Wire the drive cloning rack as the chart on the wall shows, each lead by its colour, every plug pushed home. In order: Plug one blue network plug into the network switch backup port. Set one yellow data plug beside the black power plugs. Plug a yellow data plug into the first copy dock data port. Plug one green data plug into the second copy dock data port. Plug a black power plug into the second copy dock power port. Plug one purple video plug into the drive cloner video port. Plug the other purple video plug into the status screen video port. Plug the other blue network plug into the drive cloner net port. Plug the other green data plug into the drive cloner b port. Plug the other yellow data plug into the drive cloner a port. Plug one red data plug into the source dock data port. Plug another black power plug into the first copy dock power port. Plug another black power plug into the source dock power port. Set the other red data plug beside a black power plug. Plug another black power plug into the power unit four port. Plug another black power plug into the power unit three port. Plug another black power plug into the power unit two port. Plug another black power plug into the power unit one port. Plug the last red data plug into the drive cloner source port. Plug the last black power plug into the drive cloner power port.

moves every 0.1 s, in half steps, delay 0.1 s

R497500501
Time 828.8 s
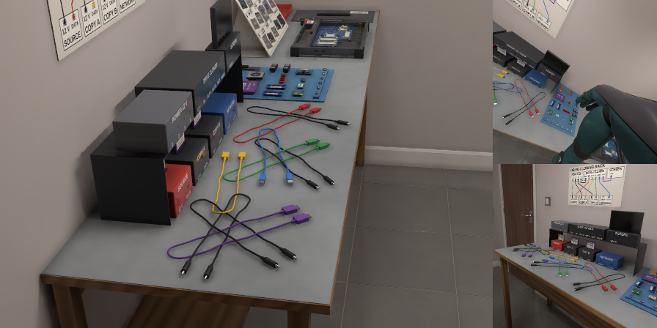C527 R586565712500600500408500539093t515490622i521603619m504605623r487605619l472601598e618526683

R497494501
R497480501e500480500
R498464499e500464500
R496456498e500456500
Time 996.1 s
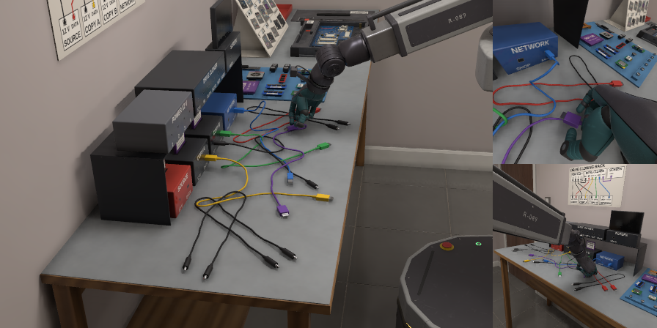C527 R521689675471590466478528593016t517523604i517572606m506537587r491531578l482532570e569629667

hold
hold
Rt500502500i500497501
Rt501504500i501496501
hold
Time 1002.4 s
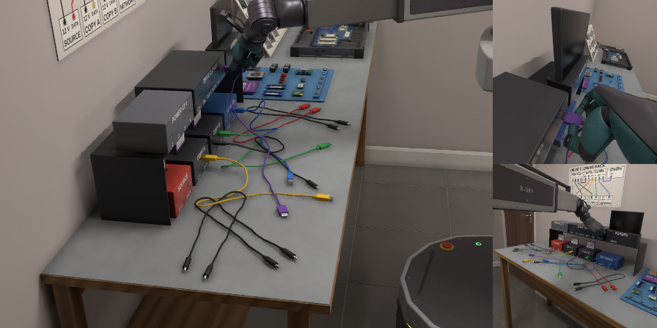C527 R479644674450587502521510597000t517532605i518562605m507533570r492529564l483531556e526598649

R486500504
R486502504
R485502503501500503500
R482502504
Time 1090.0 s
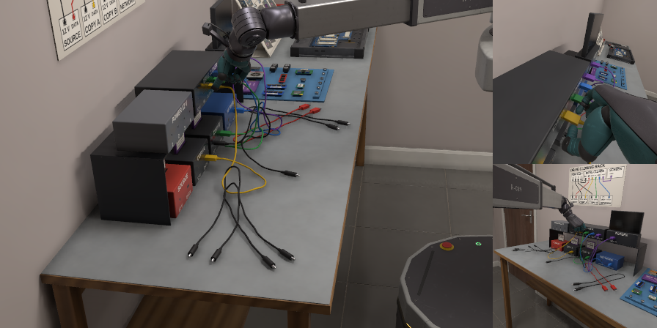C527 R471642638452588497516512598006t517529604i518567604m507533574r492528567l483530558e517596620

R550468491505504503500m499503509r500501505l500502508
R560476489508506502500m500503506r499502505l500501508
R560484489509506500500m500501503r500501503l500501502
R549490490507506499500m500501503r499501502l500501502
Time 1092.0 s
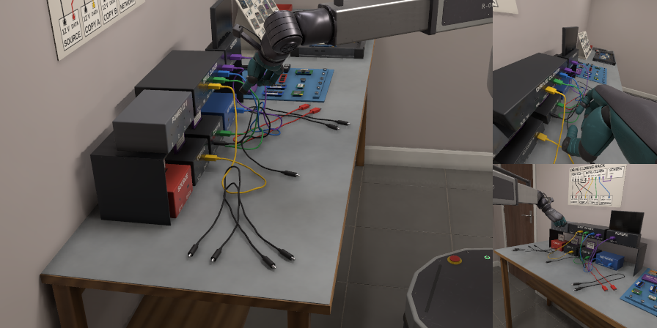C527 R489635612451587507521504598008t517528604i517568605m506536587r491532578l482532570e534592593

B478544500
B477546500
B475548500
B475549501
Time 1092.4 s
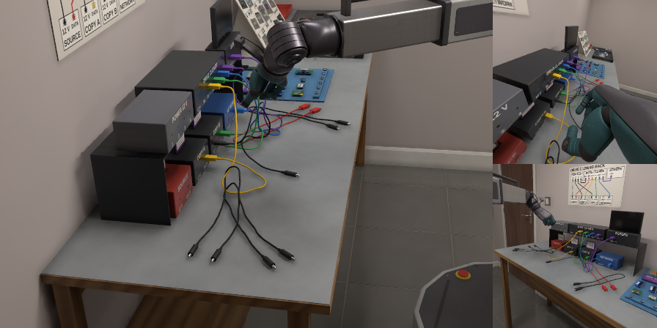C527 R491635591451587507521504598008t517528604i517568605m506536587r491532578l482532570e535592573

B475550501
B475549500
B474549500
B475549500
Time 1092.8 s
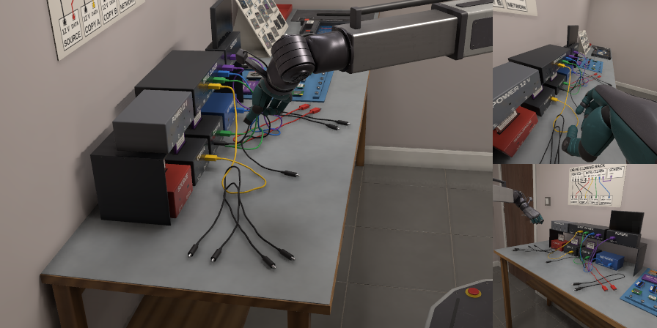C527 R492635568451587507521504598008t517528604i517568605m506536587r491532578l482532570e537592549

B476547500
B477545500
B478543500
B480540500
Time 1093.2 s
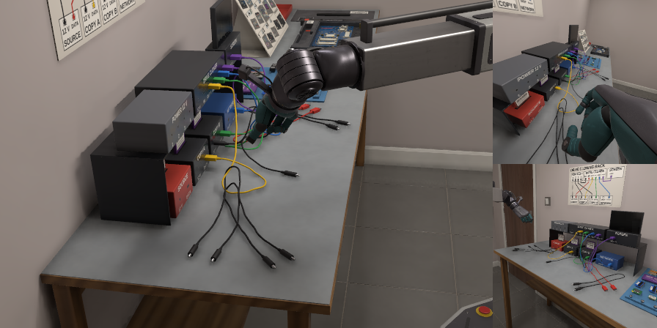C527 R493635546451587507521504598008t517528604i517568605m506536587r491532578l482532570e538592527

B481537500
B483533500
B485530500
B487526500
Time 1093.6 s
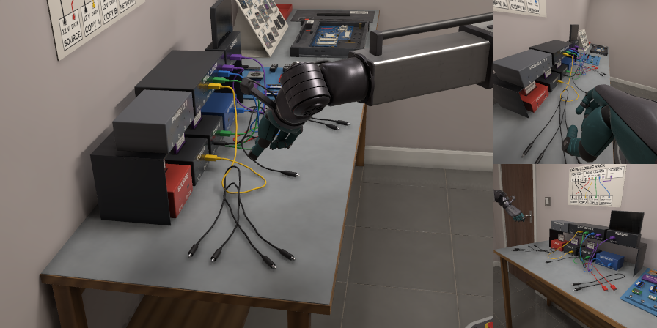C527 R494635529451587507521504598008t517528604i517568605m506536587r491532578l482532570e539592509

B489521500
B491516500
B494512500
B497507500
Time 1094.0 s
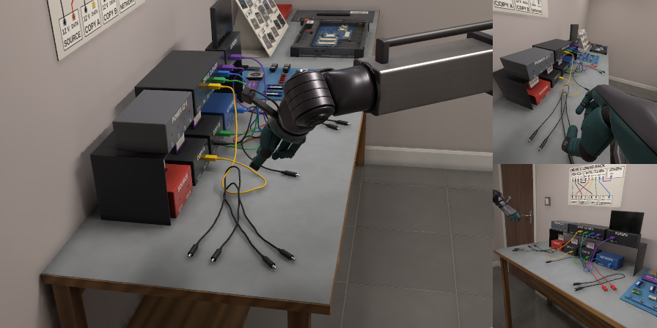C527 R495635520451587507521504598008t517528604i517568605m506536587r491532578l482532570e540592499

hold
hold
hold
hold
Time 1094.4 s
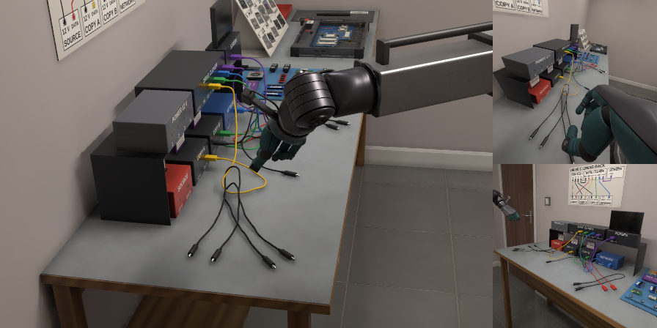C527 R495635518451587507521504598008t517528604i517568605m506536587r491532578l482532570e540592497

R503502515500498500500
R507504533500496500500
R513506552499492497500
R516510568499490497500
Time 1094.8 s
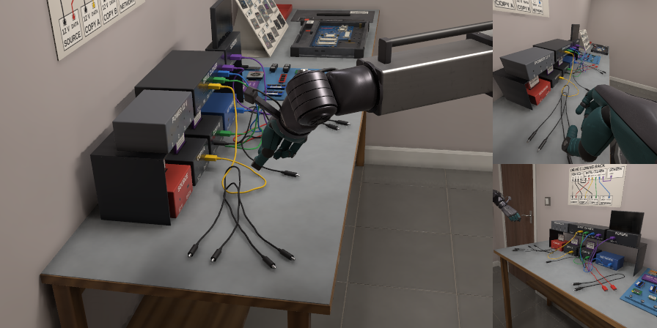C527 R496636521451587506520504598008t517528604i517568605m506536587r491532578l482532570e541592500

R521512584499488497500
R522514598499486497500
R525514606500486496500
R527516610500484496500
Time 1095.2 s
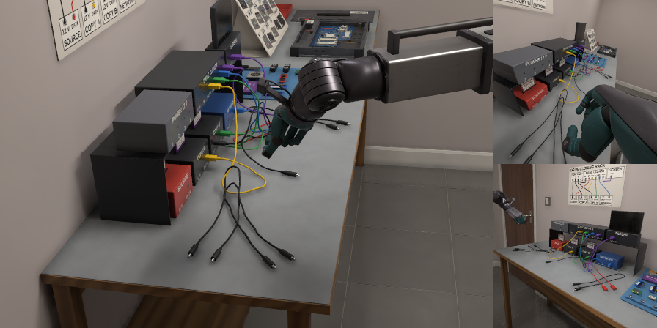C527 R500639540453588501510505599008t517528604i517568605m506536587r491532578l482532570e548594516

R529516611500484496500
R528516613499484497500
R526516612500486496500
R526516612502484496500
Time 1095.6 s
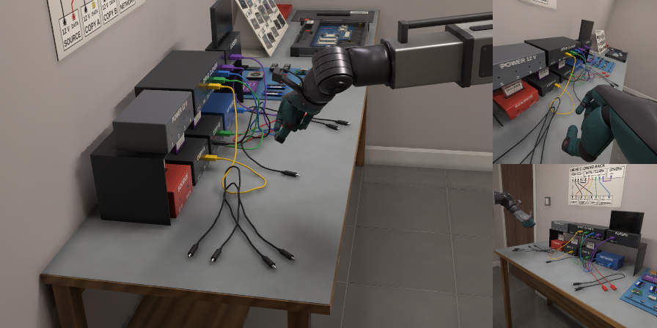C527 R506642563456589495498505600008t517528604i517568605m506536587r491532578l482532570e556596538

R527514610502484496500
R529514611500484496500
R528516613500486496500
R526518612502486496500
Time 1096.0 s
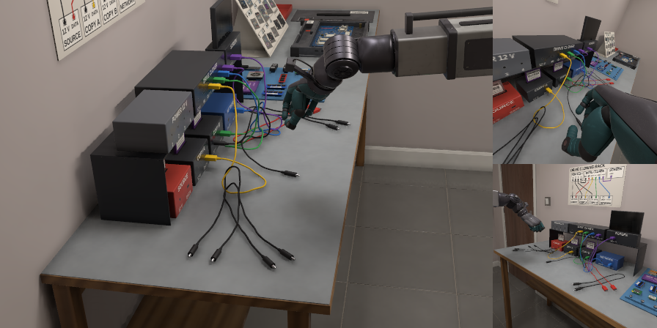C527 R512646586460591490486505599008t517528604i517568605m506536587r491532578l482532570e564598560

R527516610502484496500
R527516610502484496500
R527516610502484496500
R527516610502484496500
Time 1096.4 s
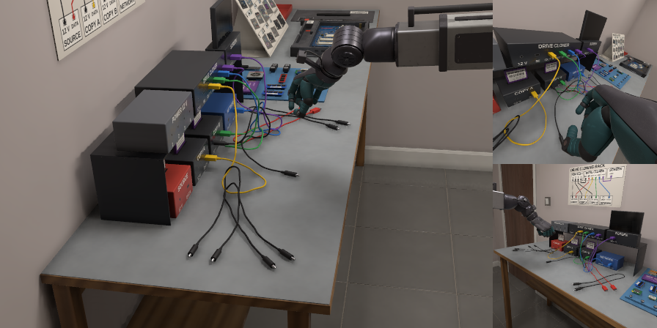C527 R518649609464592486475504597008t517528604i517568605m506536587r491532578l482532570e570601581

R528516613502486496500
R526516612502486496500
R527516610502484496500
R527516610502484496500
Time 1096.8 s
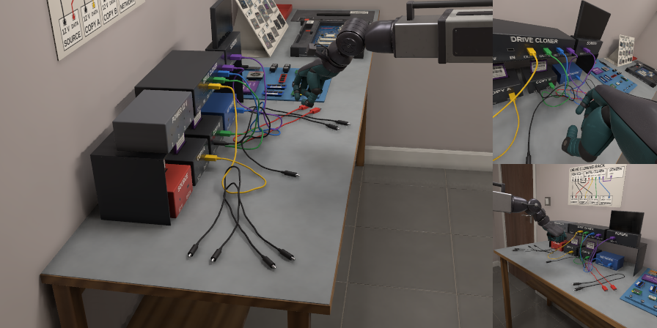C527 R523652629467593483465505594008t517528604i517568605m506536587r491532578l482532570e575603602

R527516610504484497500
R527516610504484497500
R527516610502484496500
R527516610502484496500
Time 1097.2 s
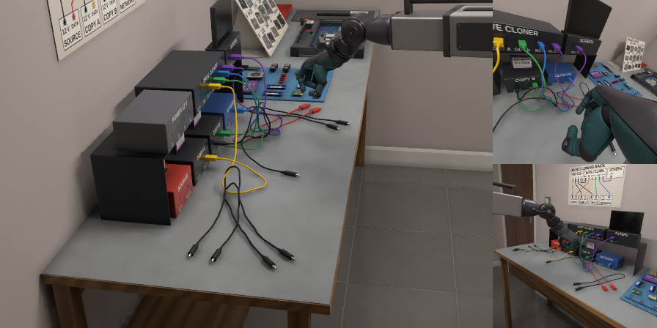C527 R529656655472594480453504588008t517528604i517568605m506536587r491532578l482532570e579606625

R527516610504486497500
R525516609505486496500
R526516607505484496500
R526518607504484497500
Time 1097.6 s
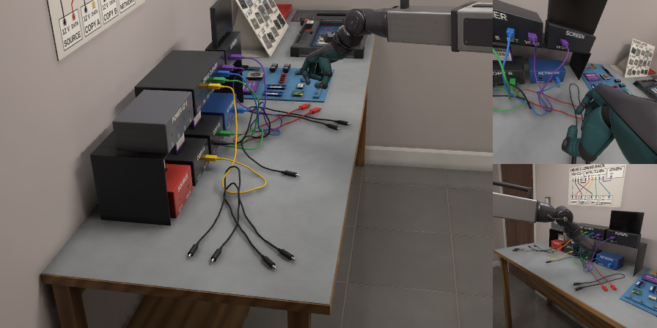C527 R534659676476595479444504583008t517528604i517568605m506536587r491532578l482532570e582608647

R528518608504484497500
R525522606504484497500
R521542591502486496500
R517562570504490497500
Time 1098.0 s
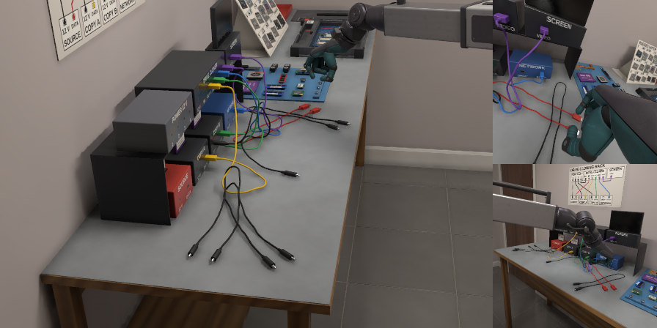C527 R541664701482596479433504574008t517528604i517568605m506536587r491532578l482532570e586611671

R509574539503494499500t501500500
R503574515
R499562502
R498546499
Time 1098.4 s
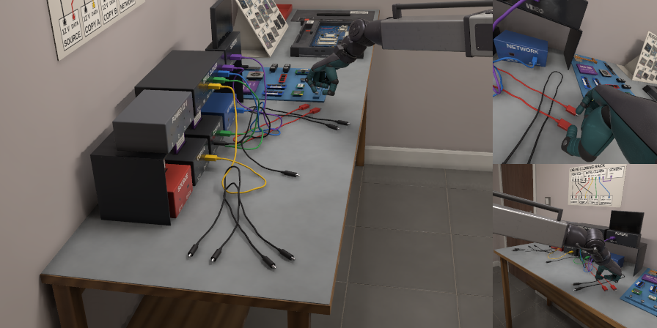C527 R543679708483596478430504572008t518528604i517568605m506536587r491532578l482532570e587624681

R498526499
R498508499
hold
hold
hold
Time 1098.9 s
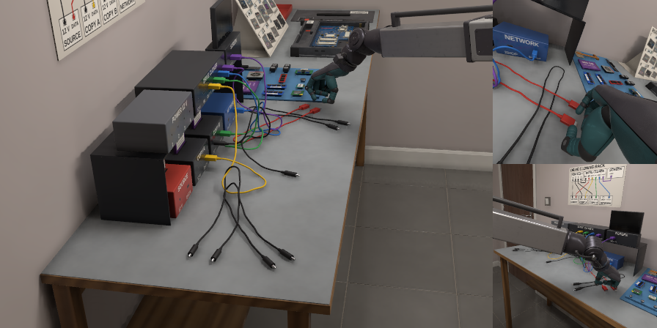C527 R543684708483596479431504572008t518528604i517568605m506536587r491532578l482532570e587629681

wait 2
R491508500t500497500i500502500
R484520500499500497500
R481530501
R486534501
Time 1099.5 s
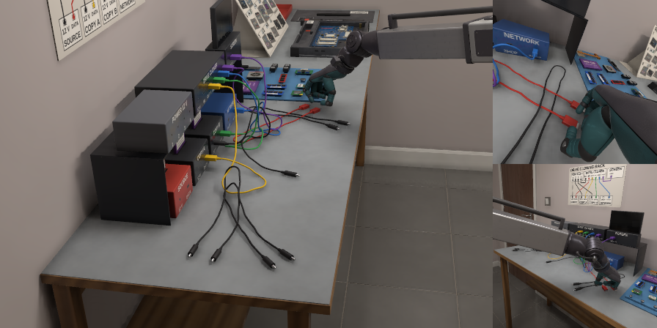C527 R541686708484596479431504572011t518526604i518569605m506536587r491532578l482532570e585631681

R493532501
R497526501
R500514500
Rt499500500
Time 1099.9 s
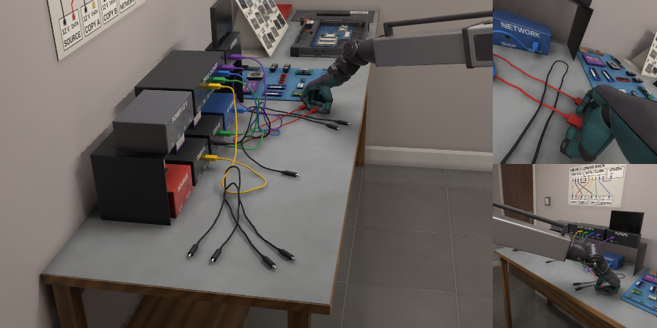C527 R539692708484596479431504572012t518525604i518569604m506536587r491532578l482532570e583636682

Ri499501501
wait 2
Rt500504500i500498501
R500504500t500505500i500496501
hold
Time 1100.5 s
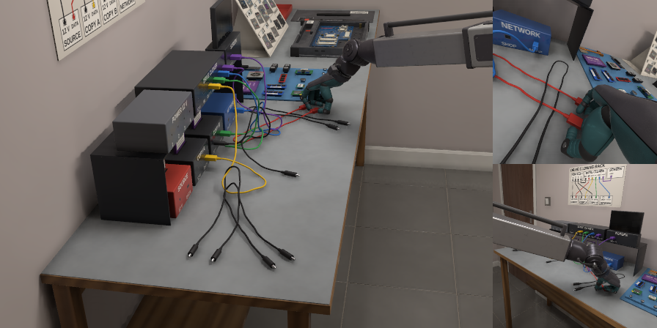C527 R539692708484596479431504572010t517527604i518569605m506536587r491532578l482532570e583637682

Ri500496500
Rt501502500i501495500
hold
Rt500502500i500496500
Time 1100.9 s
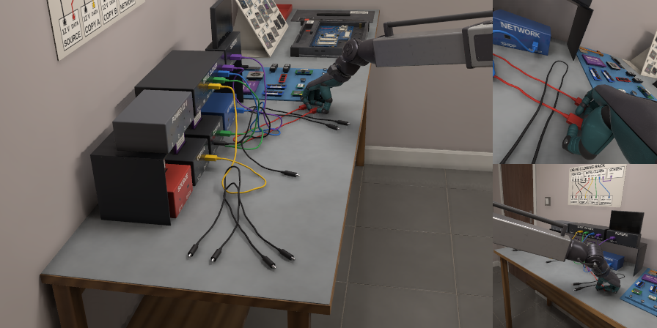C527 R539692708484596479431504572005t517531604i518566605m506536587r491532578l482532570e583636682

Rt500502500i500496500
Rt499502500i500496500
Rt500499500i501496499
Rt501503498i501496498m500500499r500499499l501500500
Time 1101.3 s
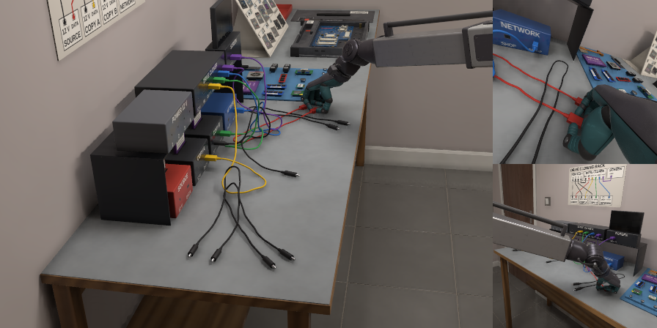C527 R539692708484596479431504572001t517533604i518562605m506536587r491532578l482532570e583637682

Rt501511494i502489494m500498496r500499496l501499497
Rt502519489i503484489
R500504500t502516491i503486491m500498496r500499496l502499496
Rt501513494i502489494m500498496r500499496l502500496
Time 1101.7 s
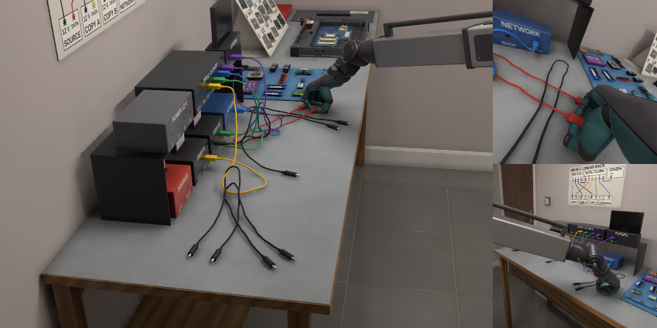C527 R539693708484596479431505572000t518534603i519560603m506535584r492531575l482531567e583637682

Rt501510496i501492497m500498496r500499496l502500496
Rt501512494i502490495m500499496r500499496l501499496
Rt501514492i502488493m500499496r500499496l501499496
Rt502516490i503485491m500499496r500499496l500499496
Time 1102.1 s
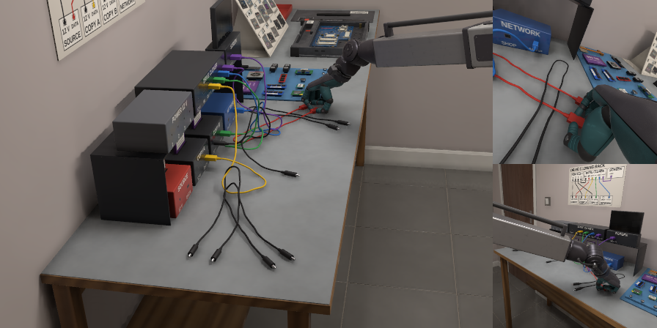C527 R539693708484596479431505572000t518534604i519560604m506533580r492530572l484531563e583637682

R502498501500502500500t502518488i504483489m500499496r500499496
R504486500t502519488m500499496r500499496l500500498
R520480497500502500500t502517489i503485490m501499496r500500496l500501498
R539484491502506501500t501513492i502489494m501499496r500500496
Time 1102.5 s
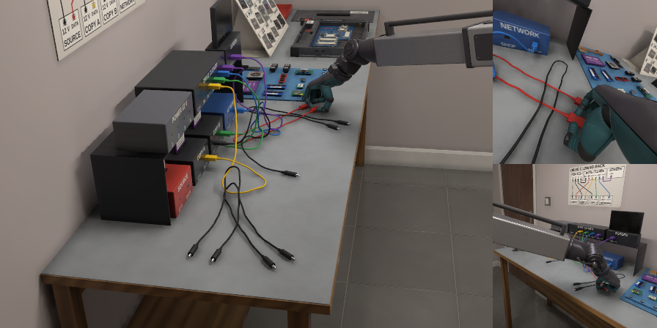C527 R540691708484596479431505573000t518534604i519560604m507532574r492528567l483530558e583636681

R549490481502510501500t501509494i502492496m500500497r500500496l500501498
R549494472500514500500i501492496
R547496464498516499500m500501498l501500500
R546498461500516500500
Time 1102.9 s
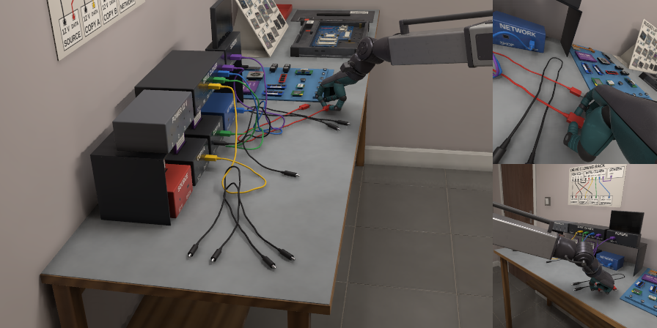C527 R550689703482596481438504578000t518534604i519561604m507531571r492528564l483531556e592633675

R542500459500518500500
R541500458500520500500
R533500459498520499500
R526500460498520499500t500508495
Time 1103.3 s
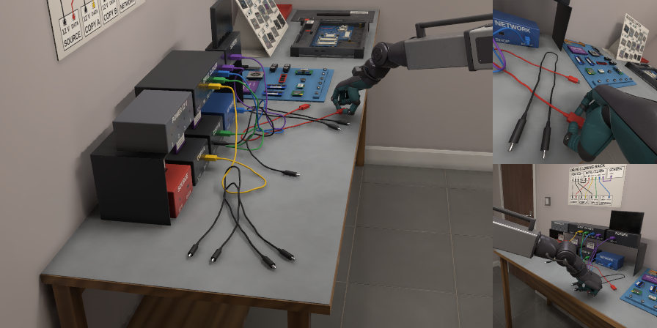C527 R558689696479596483447503585000t518534604i518561604m507532569r492528564l483531556e600633663

R517500459500520500500
R510500460500520500500
R506502460498520499500
R503502461498520499500t500511494i502489494
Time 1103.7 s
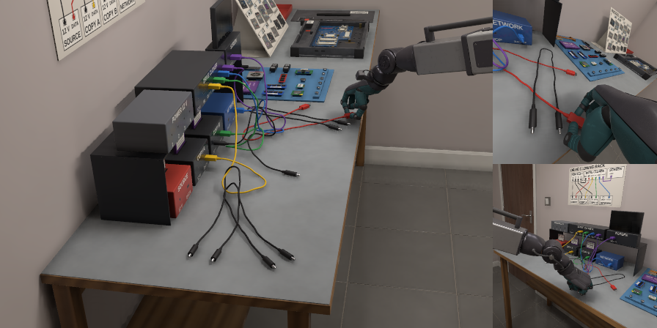C527 R563688687476596486461503592000t518534604i518561604m507532569r492528564l483531556e603632651

R503502461500520500500t501513493i503487493
R503502461501520498500t501515491i503486491
R501502460501520498500t502516490i503484490
R501502460498520499500t502512493i499488493
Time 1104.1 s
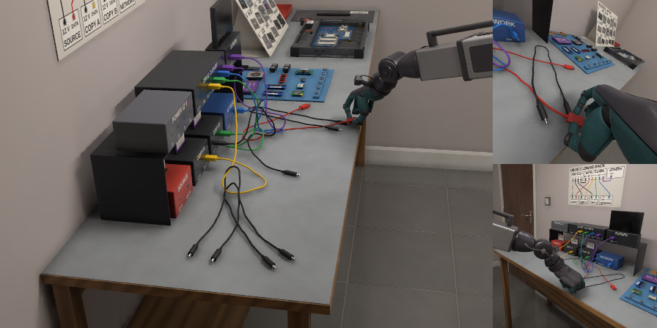C527 R564689678475596490476503597000t517534604i521560604m507532569r492528564l483531556e602632641

R499500461498522499500t502513492
R495500459500522500500t502515491i503486492
R493500458500520500500t502517489i502484490
R491500457500520500500t502518488i502483489
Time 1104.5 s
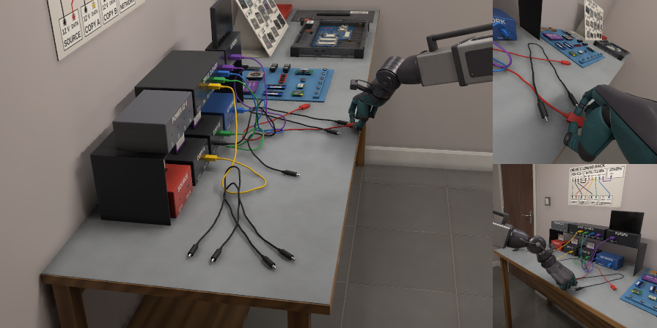C527 R563689669473596494492504600000t518534604i519560604m507532569r492528564l483531556e599632630

R489500458500520500500t502519487i504482488
R487500457498520499500
R487500457498520499500
R487498457500520500500
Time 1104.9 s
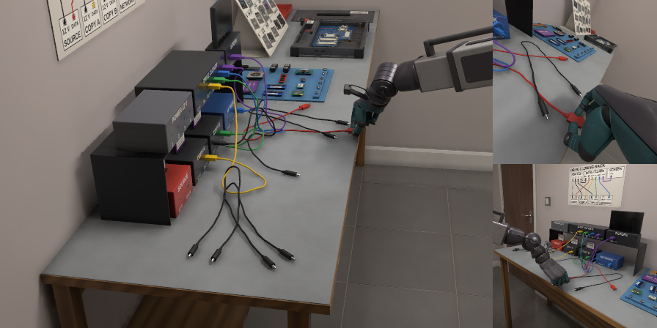C527 R561689661473596498505504600000t518534604i519560604m507532569r492528564l483531556e595631620

R487500457500520500500
R488500459498520499500
R488500464498518499500
R491498470498514499500
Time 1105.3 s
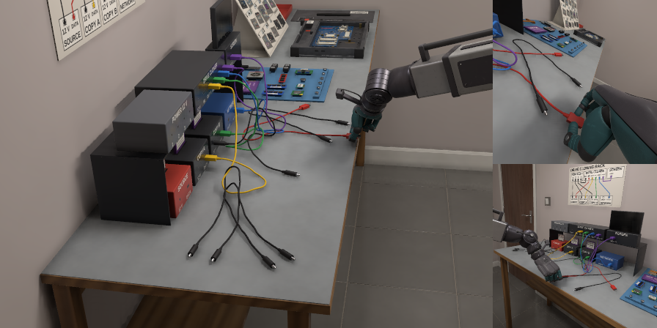C527 R559688651473596502522504598000t518535604i519560604m507532569r492528564l483531556e590631611

R494500481500510500500
Rt502517488i503485490
Rt502513492i502489494
Rt501509494i501492496r500500498
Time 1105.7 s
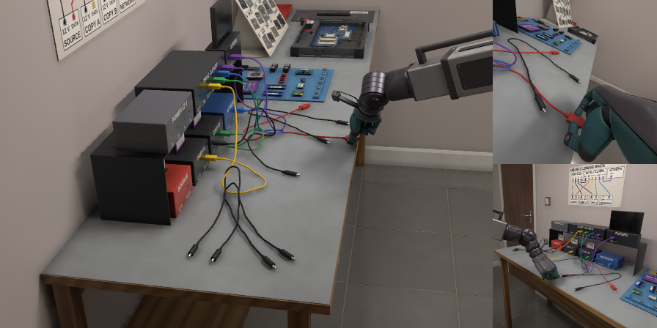C527 R558688648473596504527504596000t518535604i519560604m507532569r492528564l483531556e587631606

hold
Rr499500499
hold
R497502494
